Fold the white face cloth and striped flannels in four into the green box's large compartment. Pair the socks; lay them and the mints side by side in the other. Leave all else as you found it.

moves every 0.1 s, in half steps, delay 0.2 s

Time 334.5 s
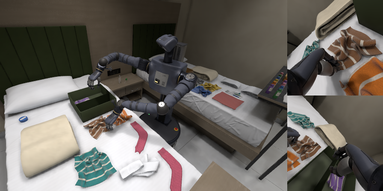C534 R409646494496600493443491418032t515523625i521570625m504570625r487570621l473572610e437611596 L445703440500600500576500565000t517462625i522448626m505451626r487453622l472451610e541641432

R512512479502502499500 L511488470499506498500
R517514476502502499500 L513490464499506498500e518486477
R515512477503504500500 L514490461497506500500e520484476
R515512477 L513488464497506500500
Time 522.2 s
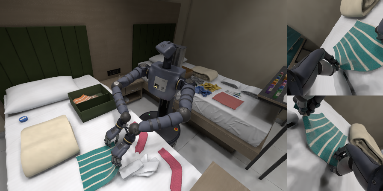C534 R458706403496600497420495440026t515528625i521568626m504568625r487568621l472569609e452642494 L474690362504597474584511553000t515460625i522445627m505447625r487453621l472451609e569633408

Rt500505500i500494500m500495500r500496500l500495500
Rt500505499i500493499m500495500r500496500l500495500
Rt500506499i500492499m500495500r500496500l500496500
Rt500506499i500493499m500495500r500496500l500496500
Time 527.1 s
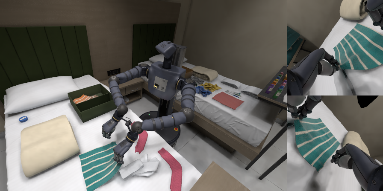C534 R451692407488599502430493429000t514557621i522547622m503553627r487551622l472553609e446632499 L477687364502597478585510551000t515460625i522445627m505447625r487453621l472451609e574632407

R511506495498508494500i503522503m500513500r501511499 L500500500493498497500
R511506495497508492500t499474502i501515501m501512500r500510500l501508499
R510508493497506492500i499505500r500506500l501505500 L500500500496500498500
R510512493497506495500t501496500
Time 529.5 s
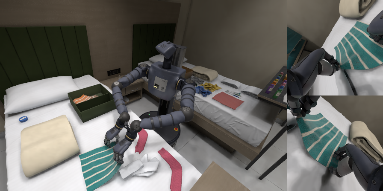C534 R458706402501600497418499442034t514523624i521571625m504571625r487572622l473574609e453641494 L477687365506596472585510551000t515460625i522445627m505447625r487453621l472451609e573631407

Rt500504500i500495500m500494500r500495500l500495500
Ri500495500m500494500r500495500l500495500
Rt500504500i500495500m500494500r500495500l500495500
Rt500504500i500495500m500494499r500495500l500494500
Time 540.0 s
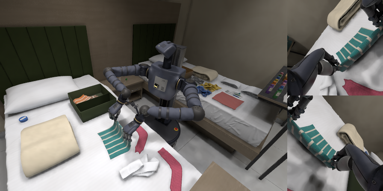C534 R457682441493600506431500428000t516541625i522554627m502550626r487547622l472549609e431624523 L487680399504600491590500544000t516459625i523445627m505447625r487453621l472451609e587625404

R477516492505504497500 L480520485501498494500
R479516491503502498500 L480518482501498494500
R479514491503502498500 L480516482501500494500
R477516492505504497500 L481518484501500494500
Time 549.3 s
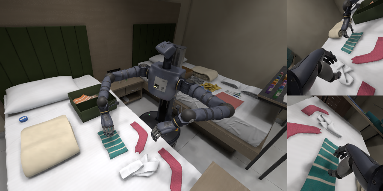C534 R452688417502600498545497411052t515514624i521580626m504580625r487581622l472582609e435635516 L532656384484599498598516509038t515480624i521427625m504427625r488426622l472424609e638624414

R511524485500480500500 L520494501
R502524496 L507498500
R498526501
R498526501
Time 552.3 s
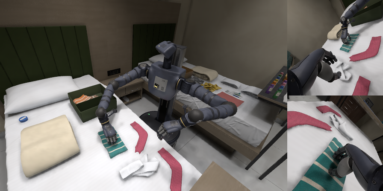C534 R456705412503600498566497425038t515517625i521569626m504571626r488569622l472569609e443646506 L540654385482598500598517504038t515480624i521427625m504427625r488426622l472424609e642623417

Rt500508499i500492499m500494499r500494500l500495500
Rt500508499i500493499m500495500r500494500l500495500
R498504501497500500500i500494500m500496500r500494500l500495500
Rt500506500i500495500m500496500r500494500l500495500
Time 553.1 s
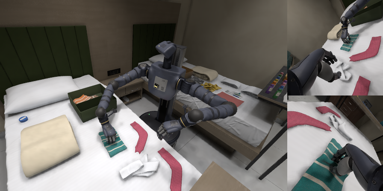C534 R456705412504600496565495425017t515526625i521556626m504560625r487555622l472556609e443647507 L540654385482598500598518504038t515480624i521427625m504427625r488426622l472424609e642623417

R501506502499500498500t500504499m500495500r500494499l501495500
Rt500503499i500498499m500495500
R501506502499500498500m500494500
Rm500494499l500499500
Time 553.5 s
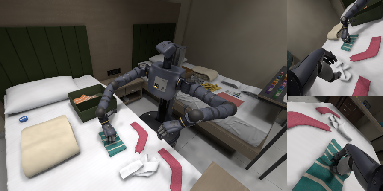C534 R456705412504600495565494425010t515527625i522550625m504555626r487549622l472551609e442647508 L540654385482598500598518504038t515480624i521427625m504427625r488426622l472424609e642623417

R498506501499500498500m500494499
Rt502521494i499491496m500496497
Rt504536487i497483492m500492495
Rt506547478i496478488m501489493
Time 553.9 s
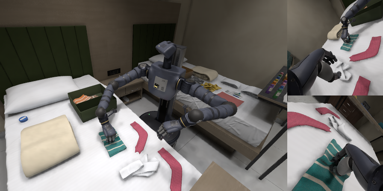C534 R456705412505600494565492425008t515526625i521548625m504550626r487547622l472549609e442647508 L540654385482598500598518504038t515480624i521427625m504427625r488426622l472424609e642623417

Rm501490494
Ri496478488m502489494
R500504503t506544478m502488494
R500498503t506545478
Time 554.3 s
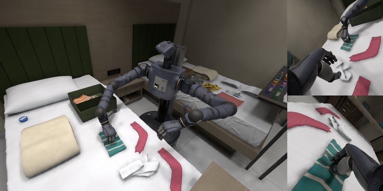C534 R456705412505600494565492425004t515530624i522548625m502549625r487548622l472549609e442647508 L540654385482598500598518504038t515480624i521427625m504427625r488426622l472424609e642623417

R500492500
R500486500503500500500m500487493
R500482500
R500482500t505544477
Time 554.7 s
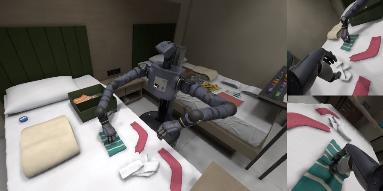C534 R456704412505600495565492425003t516532625i521549625m506550626r487548622l472549609e442647508 L540654385483598500598517504038t515480624i521427625m504427625r488426622l472424609e642623417

R500482500
R500482500501500502500e496484501
R500480500e494480499
R501472502501504502500
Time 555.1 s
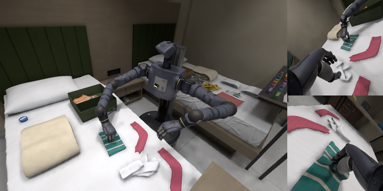C534 R456701412505600495565493425003t515532625i521549625m503549626r487547622l472549609e442645508 L540654385483598500598517504038t515480624i521427625m504427625r488426622l472424609e642623417

R500462503500508500500
R502458503500510500500
R501456502500510500500
R501458502503510500500
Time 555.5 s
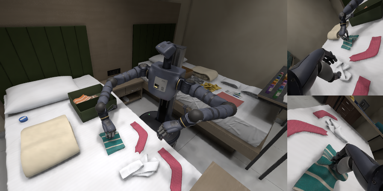C534 R456693412504600496563494422003t515532625i521549625m503549626r487547622l472549609e440641509 L540654385482598500598517504038t515480624i521427625m504427625r488426622l472424609e642624417

R501458502503510500500
R502458503500510500500
R501458504500510500500
R501458504500510500500e492466506
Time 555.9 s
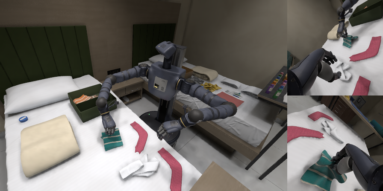C534 R457684413503600497556495418003t514532625i521549625m503549626r487547622l472549609e437635511 L540654385482598500598517504038t515480624i521427625m504427625r488426622l472424609e642624417

R502458503500510500500e493468507
R502458503501510502500e495470503
R501458504503510500500
R497456517500514500500
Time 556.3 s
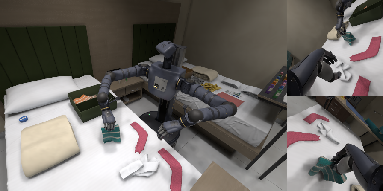C534 R457675413503600496550495413003t514532625i521549625m503549626r487547622l472549609e436629513 L540654385483598500598517504038t515480624i521427625m504427625r488426622l472424609e642623417

R490458531499518498500
R486460539500520500500
R485458538500522500500
R487458536500522500500
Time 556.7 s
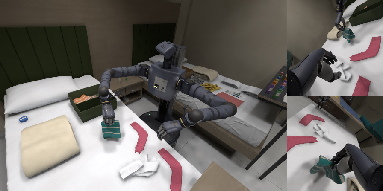C534 R456667417502600496541496409003t514532625i521549625m503549626r487547622l472549609e433623518 L540654385482598500598518504038t515480624i521427625m504427625r488426622l472424609e642624417

R487458536500522500500
R487458536499520498500
R487458536499520498500e492468540
R487460536500522500500
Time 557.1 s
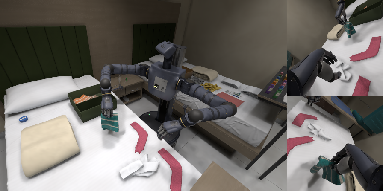C534 R452657426502600495524495403003t513532625i521549625m503550626r487547622l472549609e430617528 L540654385482598500598517504038t515480624i521427625m504427625r488426622l472424609e642624417

R486460539500522500500
R481470553502520499500
R475480564503520500500
R471486570503520500500
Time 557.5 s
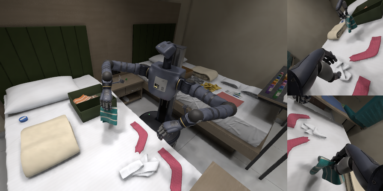C534 R449648435501600494508494400003t512532624i521549625m503550626r487548622l472549609e428611537 L540654385482598500598517504038t515480624i521427625m504427625r488426622l472424609e642624417

R471486570502518499500
R470484568502518499500
R472484568503520500500
R472484568503520500500e505496565
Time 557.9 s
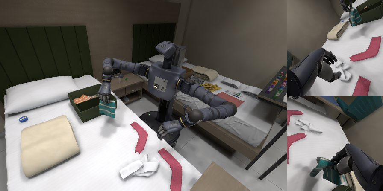C534 R443645450501600495494495400003t511532624i521549625m503550626r487548622l472549609e426611552 L540654385482598500598517504038t515480624i521427625m504427625r488426622l472424609e642624417

R471484570503520500500
R471486570502520499500
R471486570502518499500m503486492
R471486570504518499500
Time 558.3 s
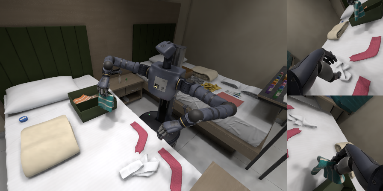C534 R437642465500600496478496402003t511532624i521549625m503550626r487548622l472549609e427611566 L540654385482598500598518504038t515480624i521427625m504427625r488426622l472424609e642624417

R472486568504520499500
R472484568503520500500
R471486570503520500500
R468494569502518499500t511545477
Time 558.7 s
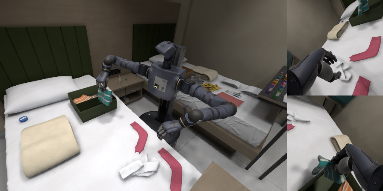C534 R431639480500600498464498407003t510532624i521548625m502550626r487548622l472549609e430614579 L540654385482598500598517504038t515480624i521427625m504427625r488426622l472424609e642624417

R465500569502516499500
R464504570502516499500
R464506570502516499500
R465506571503516500500
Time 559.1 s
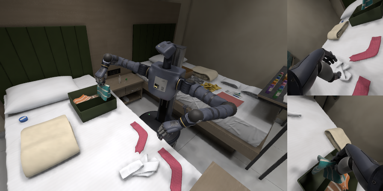C534 R423638495500600498452499412003t509532624i521548625m502550626r487548622l472549609e434619591 L540654385482598500598517504038t515480624i521427625m504427625r488426622l472424609e642624417

R464504570501518502500
R464504570500518500500
R464504570502516499500
R465506571502516499500
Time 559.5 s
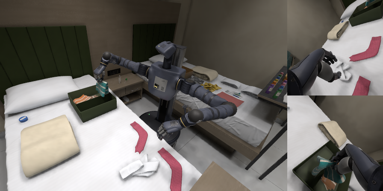C534 R415639511500600499441499419002t508532624i521548625m502550626r487548622l472549609e440624602 L540654385482598500598517504038t515480624i521427625m504427625r488426622l472424609e642624417

R464506570503516500500e529528531
R464504570503516500500
R465504569500516500500
R464506570500518500500m504485492
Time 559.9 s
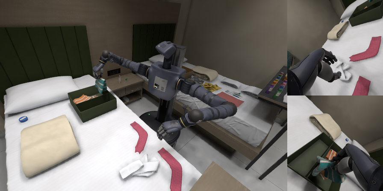C534 R407640526500600500432500427002t508532624i521548625m502550626r487548622l472549609e447629610 L540654385482598500598518504038t515480624i521427625m504427625r488426622l472424609e642624417

R467508567502516499500
R480518541
R495530513502504499500
R503536500e511514509
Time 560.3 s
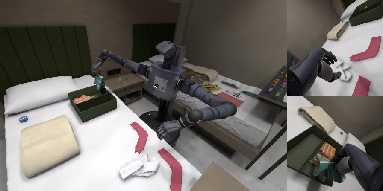C534 R400642541501600500424501435002t508532624i521547625m502551626r487548622l472549609e453633615 L540654385482598500598517504038t515480624i521427625m504427625r488426622l472424609e642624417

R504538502
R504538502502500499500
R503538500
R503538500
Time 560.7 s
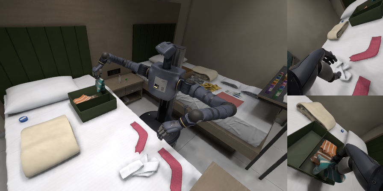C534 R400650542502600500423502436002t508532624i521547625m502551626r487548622l472549609e456636618 L540654385482598500598517504038t515480624i521427625m504427625r488426622l472424609e642624417

R501538502
R502536503502500499500
R504538502e511508505
R503538500e511510505
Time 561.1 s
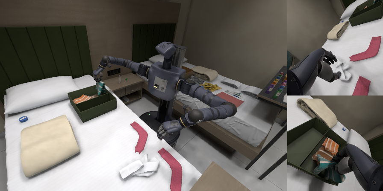C534 R401657542502600501423502436002t508532624i521547625m502551626r487548622l472549609e459637620 L540654385482598500598517504038t515480624i521427625m504427625r488426622l472424609e642624417

R503534500
R502522503502500499500
hold
R500500500
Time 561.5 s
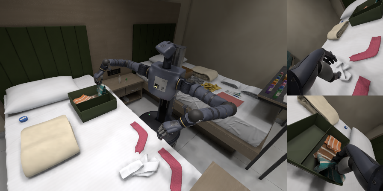C534 R402666542503600502424504436002t508532624i521547625m502551626r487548622l472549609e461638621 L540654385483598500598517504038t515480624i521427625m504427625r488426622l472424609e642624417

hold
hold
hold
hold
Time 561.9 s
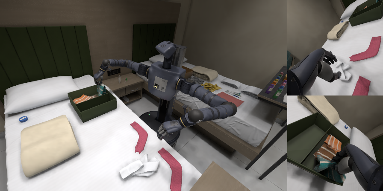C534 R402666542503600502424504436002t508532624i521547625m502551626r487548622l472549609e461638621 L540654385483598500598517504038t515480624i521427625m504427625r488426622l472424609e642624417

hold
hold
hold
hold
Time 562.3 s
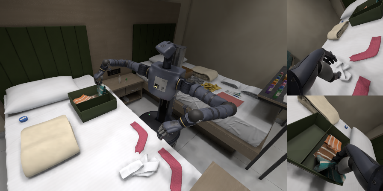C534 R402666542503600502424504436002t508532624i521547625m502551626r487548622l472549609e461638621 L540654385483598500598517504038t515480624i521427625m504427625r488426622l472424609e642624417

hold
hold
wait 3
R501510502
R505522504500500497500
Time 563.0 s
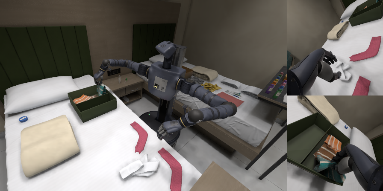C534 R402666542503600502424504436002t508532624i521547625m502551626r487548622l472549609e461638621 L540654385483598500598517504038t515480624i521427625m504427625r488426622l472424609e642624417

R506526505502500496500
R506526505
R506526505503500498500
R505526504
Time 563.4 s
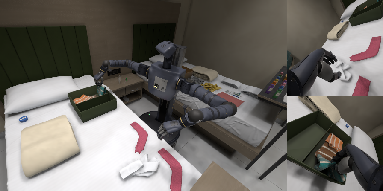C534 R402670543505600503424506435002t508532624i521547625m502551626r487548622l472549609e462638622 L540654385483598500598517504038t515480624i521427625m504427625r488426622l472424609e642624417

R500524500500502500500
R495524496e498504497
R493524493498502501500e499508498
R491522491500502503500
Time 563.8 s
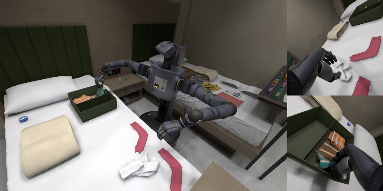C534 R403676544506600504424507436002t508532624i521547624m502551626r487548622l472549609e463638623 L540654385483598500598517504038t515480624i521427625m504427625r488426622l472424609e642624417

R486518488498504504500
R481512484499506506500
R479512481499506506500
R479512481499506506500
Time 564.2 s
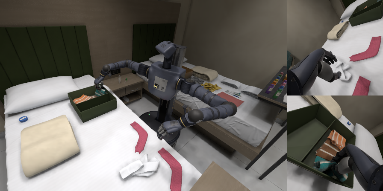C534 R402680542505600504423506437002t508532624i521547624m502551626r487548622l472549609e462638622 L540654385483598500598517504038t515480624i521427625m504427625r488426622l472424609e642623417

R478512483499506506500
R480510482500506507500
R481510484500506507500
R483510483500506507500
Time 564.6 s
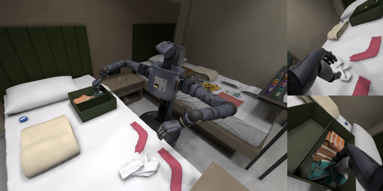C534 R396683538500600502419502441002t507532624i521547624m502551627r487548622l472549609e458636619 L540654385483598500598517504038t515480624i521427625m504427625r488426622l472424609e642624417

R484510484499506506500
R485510486497504507500
R484510487499504508500
R484510487499504508500
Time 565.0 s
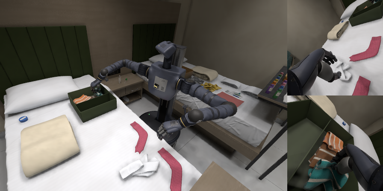C534 R392685534496600503417498444002t507532624i521547624m502551627r487548622l472549609e454634617 L540654385483598500598517504038t515480624i521427625m504427625r488426622l472424609e642623417

R486512488497504507500
R489514491496502508500
R490516493496500508500
R491516491496500508500
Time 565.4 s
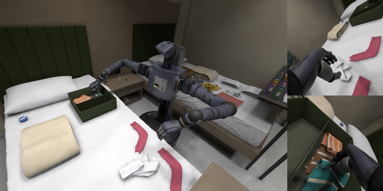C534 R389687531491600502416493447002t507532624i521547624m502551627r487548622l472549609e452633615 L540654385483598500598517504038t515480624i521427625m504427625r488426622l472424609e642623417

R491516491496500508500
R491514491494500509500t513544478
R495508496
hold
